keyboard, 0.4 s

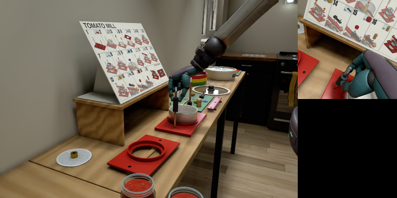R 105 258 872, -14 96 -25, -89 -1 45, 5, tips 15 33 124, 16 60 125, 6 45 63, -10 43 56, -22 42 51. Base. Camera 395, 0 29 96, 100 0 0

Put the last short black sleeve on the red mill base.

> f51 w1 k3 j1 x5
